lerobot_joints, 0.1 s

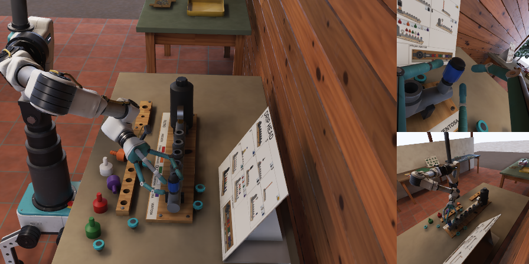R joints 123 56 -146 128 -163 105 41, 559 -500 126, 63 -75 -19, -77 -64 -1, 56, tips 0 -50 199, 23 13 199, -23 13 200. Torso joints 271. Base. Camera 652 -1530 1024, 0 83 -56, 100 2 2
{"j1.pos": 123.3, "j2.pos": 55.7, "j3.pos": -146.0, "j4.pos": 127.6, "j5.pos": -163.4, "j6.pos": 105.0, "j7.pos": 41.1, "grip.pos": 32, "thumb_x.pos": 0.0, "thumb_y.pos": -50.5, "thumb_z.pos": 199.3, "index_x.pos": 23.0, "index_y.pos": 12.9, "index_z.pos": 199.4, "middle_x.pos": -22.7, "middle_y.pos": 12.9, "middle_z.pos": 199.8, "t1.pos": 271.0, "forward.pos": 0.0, "left.pos": 0.0, "turn_left.pos": 0.0}

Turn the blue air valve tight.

{"j1.pos": 125.6, "j2.pos": 55.5, "j3.pos": -144.6, "j4.pos": 132.1, "j5.pos": -160.8, "j6.pos": 109.0, "j7.pos": 40.4, "grip.pos": 34, "thumb_x.pos": 0.0, "thumb_y.pos": -38.5, "thumb_z.pos": 199.3, "index_x.pos": 29.6, "index_y.pos": 17.1, "index_z.pos": 199.4, "middle_x.pos": -29.3, "middle_y.pos": 17.0, "middle_z.pos": 199.8, "t1.pos": 271.1, "forward.pos": 0.0, "left.pos": 0.0, "turn_left.pos": 0.0}
